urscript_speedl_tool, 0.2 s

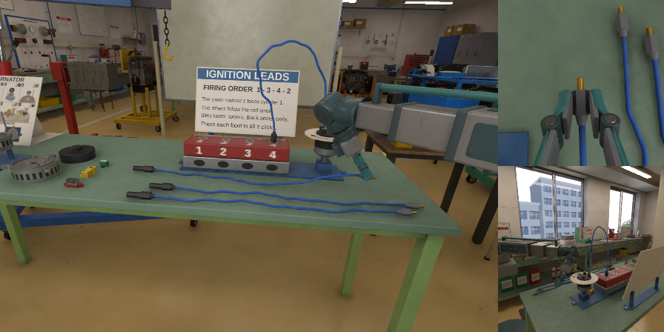R 359 318 747, 57 82 -4, -11 3 -99, 18. Base. Camera 389, 1 38 92, 100 -3 0

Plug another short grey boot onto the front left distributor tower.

speedl(in_tool([0.060, -0.011, -0.108, 0.01, -0.61, 0.29]), a=5)
rq_move(255)
set_base([0.000, 0.000, 0.00])
